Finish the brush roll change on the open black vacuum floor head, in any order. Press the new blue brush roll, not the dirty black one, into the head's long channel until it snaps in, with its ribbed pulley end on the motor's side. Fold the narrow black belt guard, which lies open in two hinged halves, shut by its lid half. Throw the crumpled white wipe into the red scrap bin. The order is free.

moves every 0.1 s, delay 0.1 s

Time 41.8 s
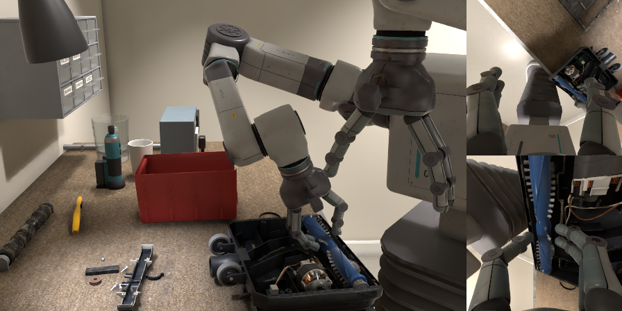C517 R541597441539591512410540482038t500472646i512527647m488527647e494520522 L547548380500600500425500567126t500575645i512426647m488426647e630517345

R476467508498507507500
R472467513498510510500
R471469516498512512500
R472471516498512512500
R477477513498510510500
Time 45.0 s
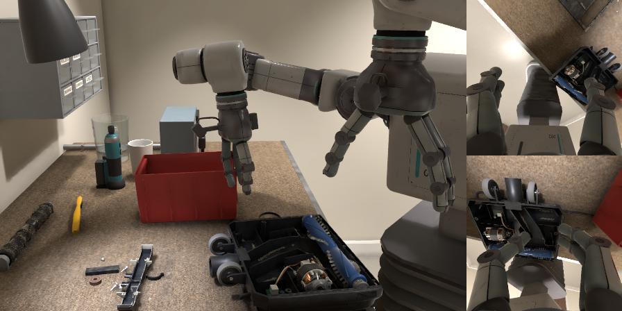C517 R501579456512599492480510598045t500468645i512530647m488530647e505537552 L547548380500600500425500567126t500575645i512426647m488426647e630517345

R490504503503534498500e501506502
R490505502503535497500e500508502
R491505502503535497500e499509500 Le499500500
R492506501503535497500e498511498
R493505499503535498500
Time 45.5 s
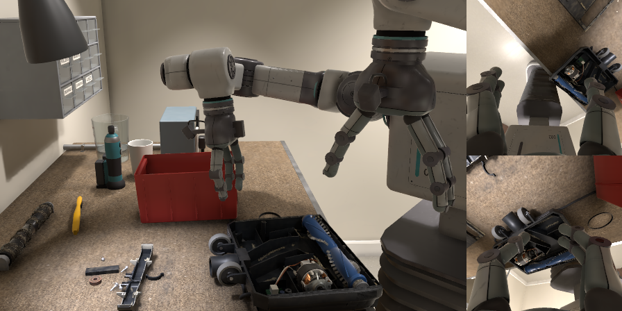C517 R495582455512599490542504590045t500468645i512530647m488530647e505541552 L547547380500600500425500567126t500575645i512426647m488426647e630517345

R494507497503535497500e495517494
R494505495503534497500e495508494
R494504494504534498500e493507491
R495503493504534498500e492509488
R496504492504533498500e492509488
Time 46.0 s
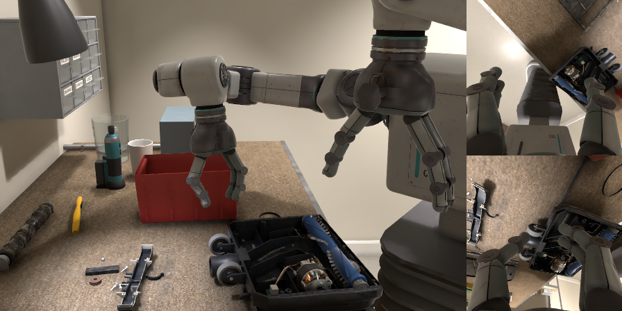C517 R491586453510599490588496548045t500468645i512530647m488530647e503546549 L547548380500600500425500567126t500575645i512426647m488426647e630518345

R496503491504533499500e492508488
R495502490504533500500e491505486
R495502491504531500500e491503485
R495501491504530501500e492501487
R495500491504530501500e492499486
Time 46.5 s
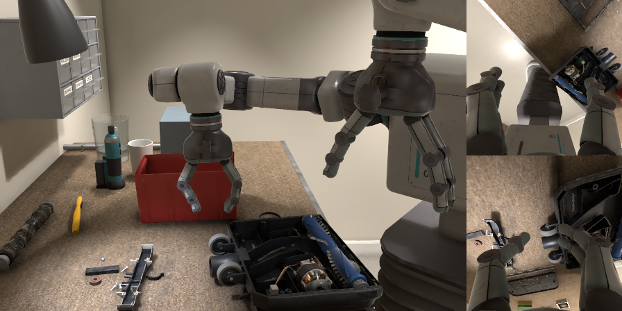C517 R488588448506600493599494492045t500468645i512530647m488530647e499548543 L547548380500600500425500567126t500575645i512426647m488426647e630518345

R495499491504530502500e492497486
R495498492503528503500e493496488
R495497493503527504500e493495487
R494497494503527504500e494494489
R494496494503526504500e494493489
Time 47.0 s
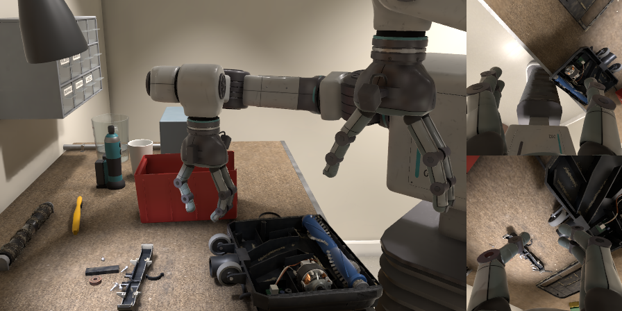C517 R484588444498600498583500444045t500468645i512530647m488530647e496545537 L547548380500600500425500567126t500575645i512426647m488426647e630518345

R493495495502524505500e495490490
R494495496502523505500e495490489
R494495497501521505500e496493490
R494495498501520505500e497492493
R494495499501518505500e497492492
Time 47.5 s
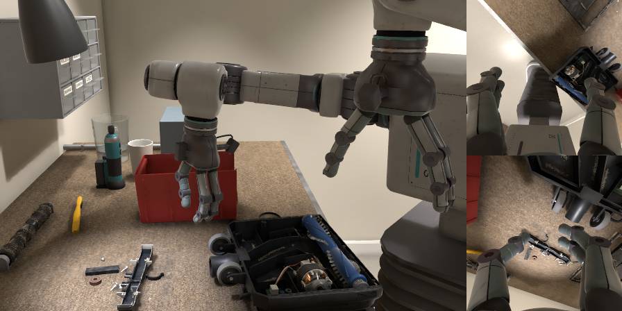C517 R480586442490599503553508416045t500468645i512530647m488530647e494541533 L547548380500600500425500567126t500575645i512426647m488426647e630518345

R494493499500517505500e498490494
R495495500500515505500e498493494
R495494500500513505500e498494493
R496496500500511504500e498495494
R497495500500509503500e499493496
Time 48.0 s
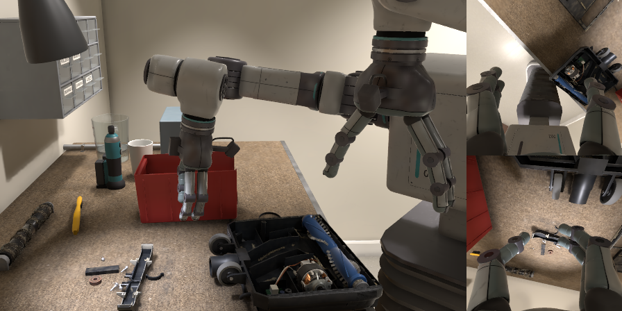C517 R476584441483598507529512405045t500468645i512530647m488530647e494537531 L547548380500600500425500567126t500575645i512426647m488426647e630518345

R498495500500508503500
R499496501500506502500
R500498501500503501500
hold
hold
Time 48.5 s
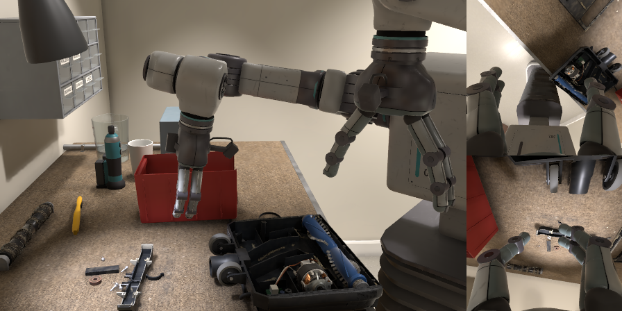C517 R475583442481598509520512403045t500468645i512530647m488530647e493536530 L547548380500600500425500567126t500575645i512426647m488426647e630518345

hold
R494504487504503499500
R486510473507506497500
R480516461510507496500e486493437
R477518456512508496500e490493429
R476515453512509496500
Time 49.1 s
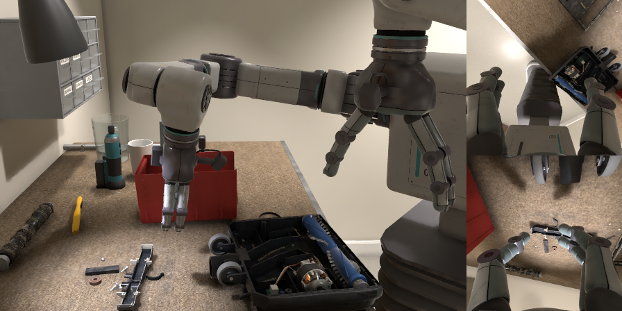C517 R468589430487597521513523403045t500468645i512530647m488530647e489533507 L547548380500600500425500567126t500575645i512426647m488426647e630518345

R477511452511508496500
R481506457510507497500
R484504459508506497500
R488504464506504498500
R493509469504502499500
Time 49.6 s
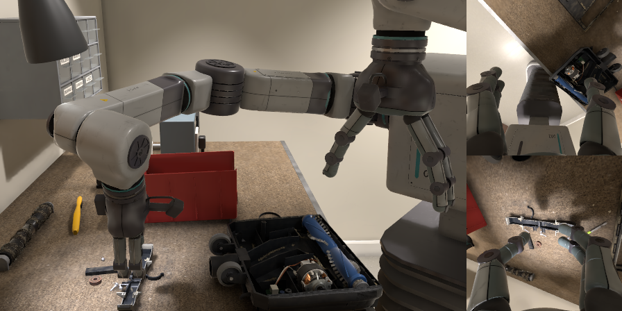C517 R458594407498592540502540408045t500468645i512530647m488530647e495536469 L547548380500600500425500567126t500575645i512426647m488426647e630518345

R498511478502501500500
R501506491
hold
hold
hold
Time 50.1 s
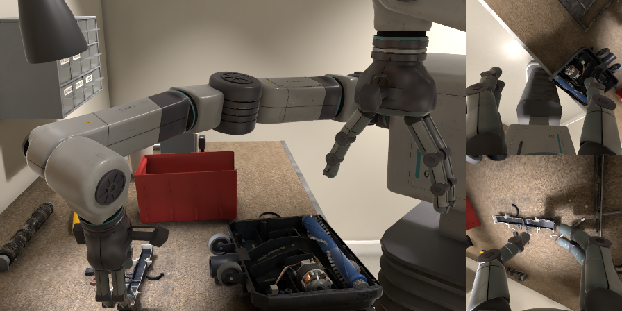C517 R457598399499590543501543410045t500468645i512530647m488530647e499538459 L547548380500600500425500567126t500575645i512426647m488426647e630518345

R502498500
R502499500
R502508501
R501518503
R501524505
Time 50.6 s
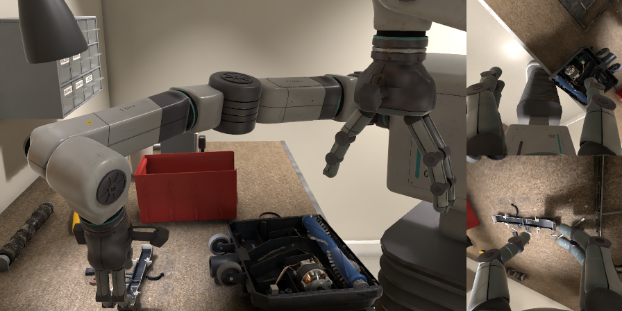C517 R457600399499590543501543410045t500468645i512530647m488530647e499540459 L547548380500600500425500567126t500575645i512426647m488426647e630518345

R502524507
R502516510
R502506513
R502497510
R502493505
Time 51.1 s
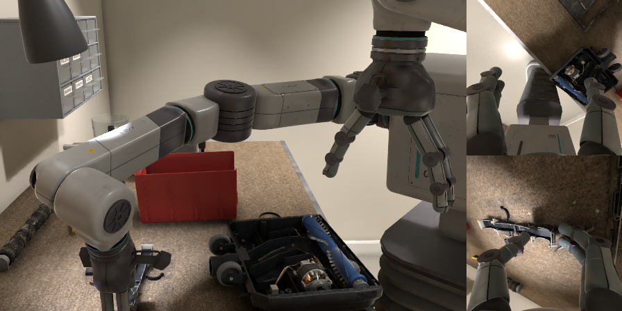C517 R456609404499590543501543410045t500468645i512530647m488530647e496543465 L547548380500600500425500567126t500575645i512426647m488426647e630518345

R502487503
R502482504
R502479506501500500500
R502479507502500500500
R501479510503500500500
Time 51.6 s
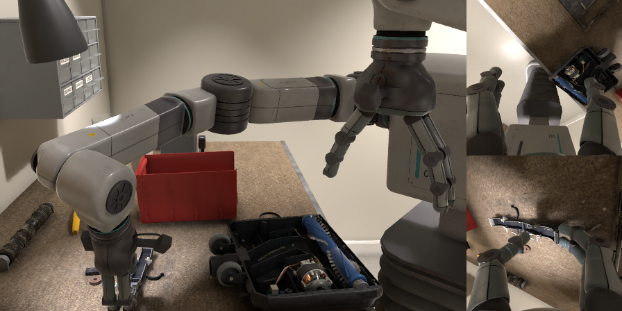C517 R456602406499590543501543410045t500468645i512530647m488531647e495539467 L547548380500600500425500567126t500575645i512426647m488426647e630518345

R501480511504500500500
R502481512505500500500
R503482512505500500500
R502482513505500500500
R502483515505500500500e501489499
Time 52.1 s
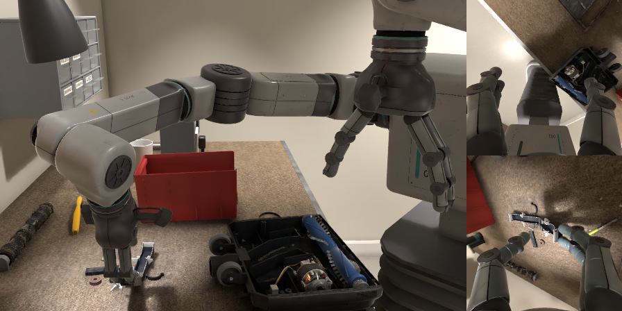C517 R456592412499587550501550413045t500468645i512530647m488531647e495534470 L547548380500600500425500567126t500575645i512426647m488426647e630518345

R502485516505501500500e502486501
R502485517505501500500e502485502
R502486518504500500500e501486506
R502487517e499488507
R502488518501500500500e499490513
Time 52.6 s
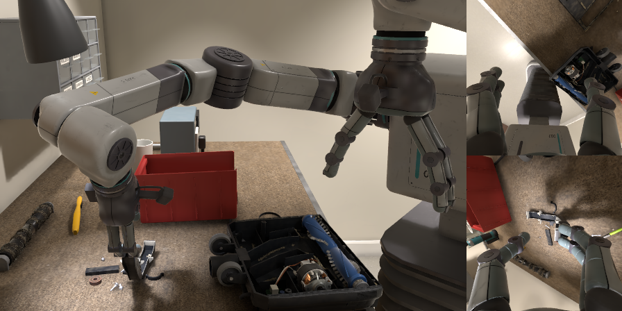C517 R456586420499583556501556417045t500468645i512530647m488531647e494526475 L547548380500600500425500567126t500575645i512426647m488426647e630518345

R502491520t500502500i500497500m500497500e497494513
R502494521
R501495519499500500500t500509498i500493498m500492498
R502499520498500500500t500519495i500485496m500485496
R502501521497500500500t500500501i500499500m500499500
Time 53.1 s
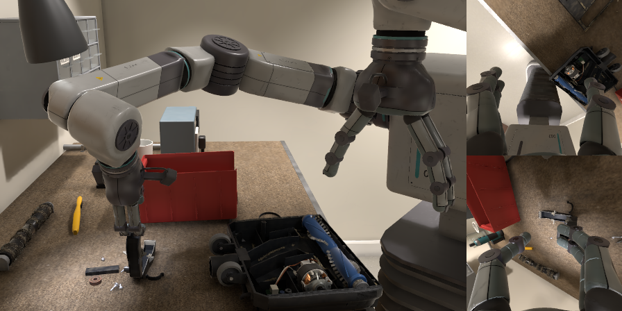C517 R456583430499583556501556417034t500474644i512526646m488525646e492523486 L547548380500600500425500567126t500575645i512426647m488426647e630518345

R502507522497500500500t500499502i500499501m500500501
R502512521496500500500t500501501i500499501m500499501
R502517519497500500500t500500501i500500501m500500501
R501520515497500500500t500504501i500497501m500497501
R501522510t500503501i500497501m500499501
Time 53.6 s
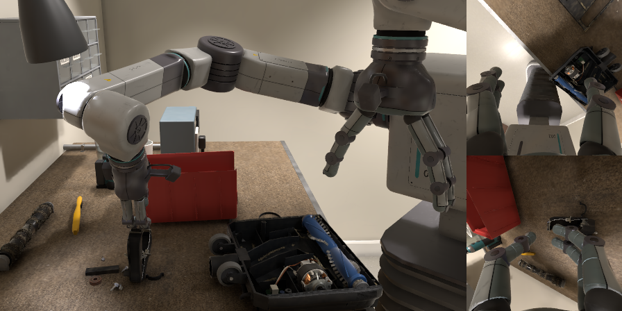C517 R456589441499586551501551414022t500479645i512520646m488516645e490526499 L547548380500600500425500567126t500575645i512426647m488426647e630518345

R501524506t500507498i500498500m500501501
R500524503t500502500i500503502m500510504
R500516502
R502507502
R503500502
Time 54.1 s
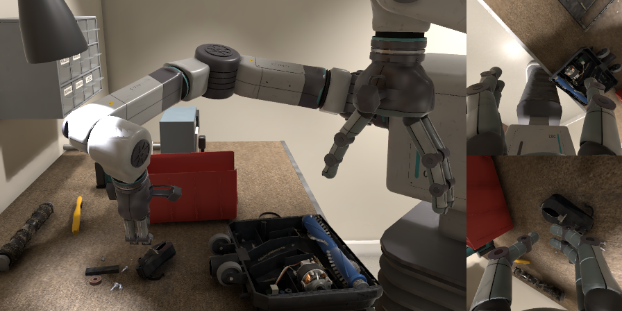C517 R456600443499586550501550414017t500482646i512517647m488517647e489530501 L546548379500600500425500567126t500575645i512426647m488426647e630518345

hold
R502498500
Rt500498500i500501500m500502500
R501494499500496499500t500493500i500507500m500507500
R502488500499491497500t500487500i500512500m500512500
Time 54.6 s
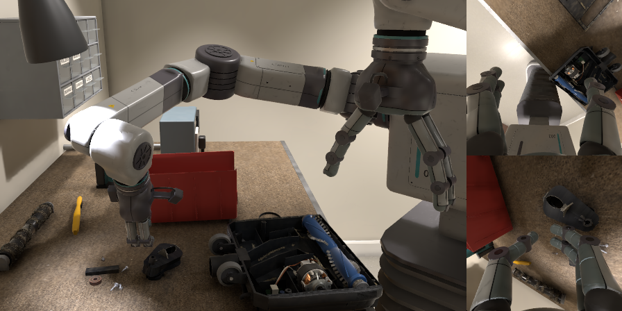C517 R456600444499586550502550414019t500481646i512518647m488518647e489530501 L547548380500600500425500567126t500575645i512426647m488426647e630518345

R503484500499486496500t500484500i500516500m500516500
R503484501500483495500t500482500i500518500m500518500
R504487500501481495500t500482500i500519500m500519500e501492498
R505490499501481494500t500482500i500519500m500519500
R506493498502481494500t500482499i500519499m500519499
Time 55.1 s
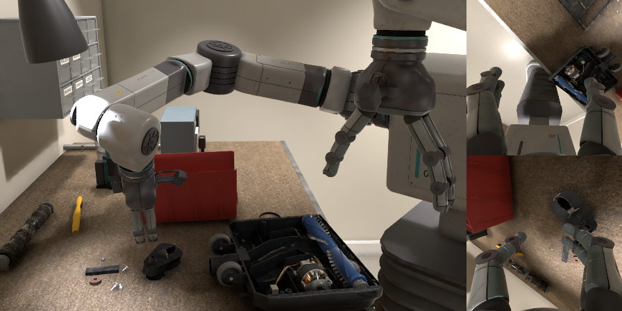C517 R457593443492587549530549418068t500457646i512542647m488542647e490526504 L547548380500600500425500567126t500575645i512426647m488426647e630518345

R506494498502482494500t500481499i500519499m500519499
R507495498502481495500t500481499i500519499m500519499
R507496498502482495500t500488500m500513500
R508496498502481494500t500493500
R507497498502481494500
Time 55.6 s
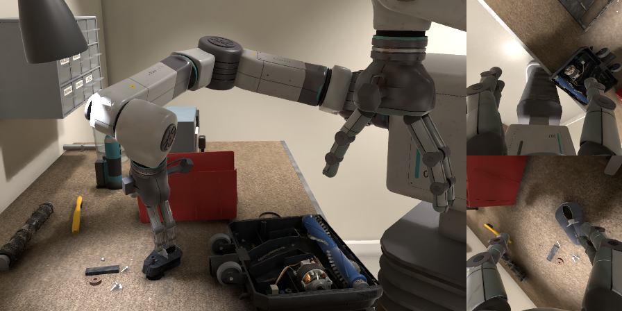C517 R459591442485586548560547435120t500431645i512568647m488568646e490525505 L547548380500600500425500567126t500575645i512426647m488426647e630518345

R507497498502482495500
R507497497503482495500
R507497498503482495500
R507497498502481494500
R507497498502481494500t500501500e501496500
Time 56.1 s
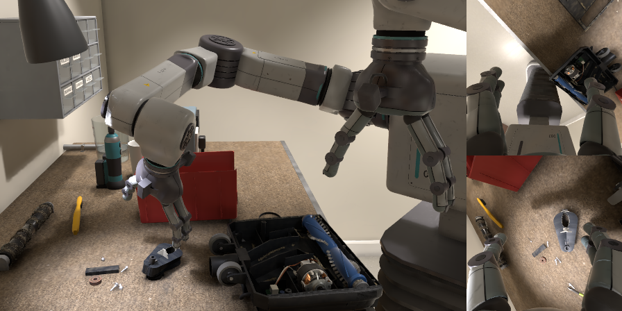C517 R462591441477586546582542462123t500429645i512569647m488569647e491524507 L547548380500600500425500567126t500575645i512426647m488426647e630518345

R507497498502482494500
R508497498502481495500
R507498498502482495500
R507497498503481495500
R506497498503482495500
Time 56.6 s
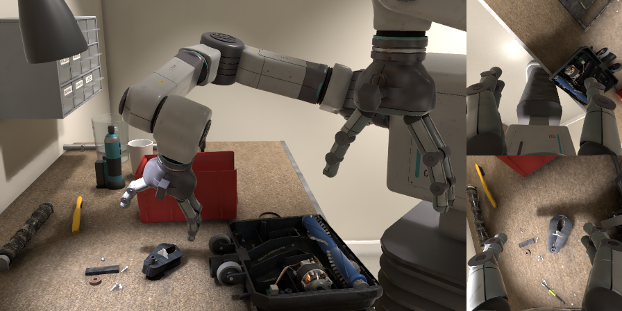C517 R465590440472587540594533494121t500430646i512569647m488569647e491523509 L547548380500600500425500567126t500575645i512426647m488426647e630518345

R507498498503482496500
R507498498504481496500
R507498498504481497500
R507499499504481497500
R507500499505482498500
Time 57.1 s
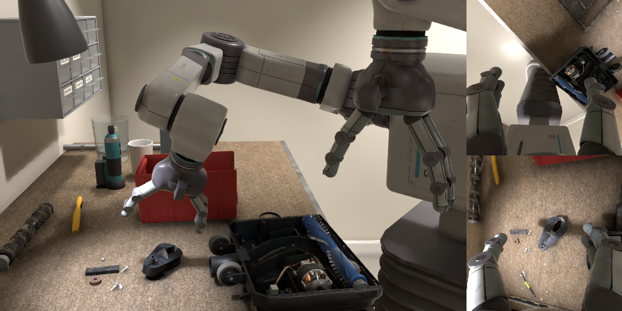C517 R467590438465587535592526528121t500430646i512569647m488569647e491523511 L547548380500600500425500567126t500575645i512426647m488426647e630518345

R506500498505481498500e501496499
R506500498505481499500
R507499498505482500500
R507500499506481500500
R507500499506481500500
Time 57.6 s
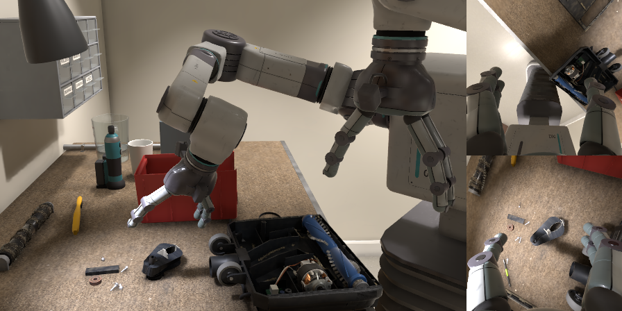C517 R470591437455584530577520560121t500430645i512569647m488569647e492522512 L547548380500600500425500567126t500575645i512426647m488426647e630518345

R506501499506482500500
R506501498505482500500
R506503498505481500500
R506504499505482501500
R505509500504486501500e500500500
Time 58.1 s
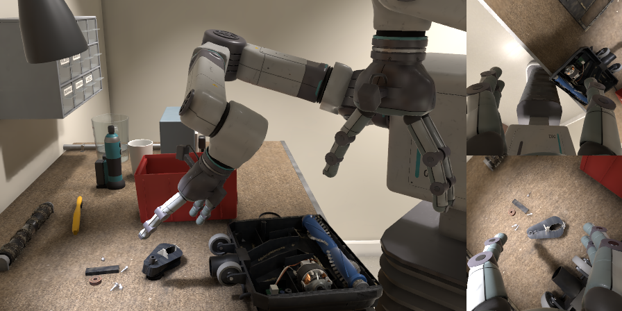C517 R472593436446582521552512584121t500430645i512569647m488569647e492522515 L547548380500600500425500567126t500575645i512426647m488426647e630518345

R504513499503492500500e499500496
R503511500502496500500e499500495
hold
hold
hold
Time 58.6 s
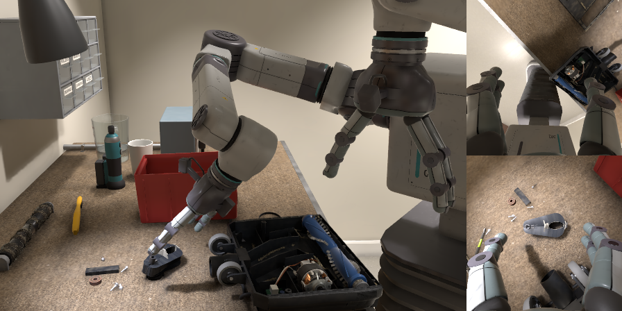C517 R473598436444581518542509590122t500430645i512569647m488569647e492522514 L547548380500600500425500567126t500575645i512426647m488426647e630518345

hold
hold
R497506501t500501500i500499500m500499500
R493515503t500506501i500495501m500495501
R491519504t500502501i500498501m500498501
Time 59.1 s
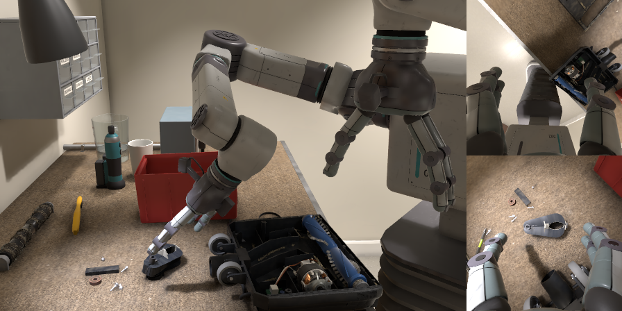C517 R472600437444581519543509590120t500431646i512568647m488569647e492524514 L547548380500600500425500567126t500575645i512426647m488426647e630518345

R491518504t500507501i500495501m500495501e497512500
R492516504t500498499i500501499m500501499e496515501
R494513503i500501499m500501499
R495510502t500496499
R496507501
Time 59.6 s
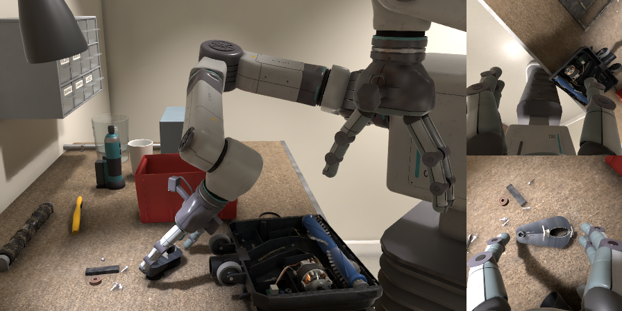C517 R467609438444581518543509590116t500433646i512566647m488566647e491529515 L547548380500600500425500567126t500575645i512426647m488426647e630518345

R499504501
R501500501
hold
Rt500504500i500497500m500497500
Rt500510500i500491500m500491500
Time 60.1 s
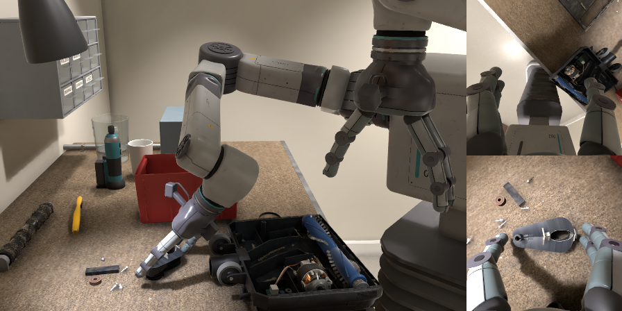C517 R466611439444581518543509590117t500432645i512566647m488567647e491529515 L547548380500600500425500567126t500575645i512426647m488426647e630518345

Rt500512500i500488500m500488500
Rt500509500i500488500m500488500
Rt500506500i500495500m500495500
Rt500494500i500499500m500499500
Rt500500502i500496501m500497501
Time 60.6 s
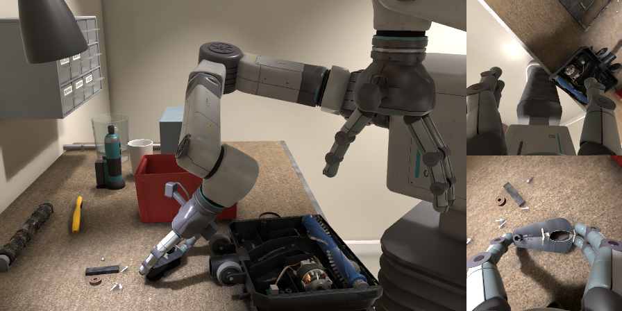C517 R466611439444581518543509590095t500442645i512555646m488555646e491529515 L547548380500600500425500567126t500575645i512426647m488426647e630518345

Rt500506502i500492501m500493501
Rt500512502i500489501m500489501
hold
Rt500514500i500488500m500487500
hold
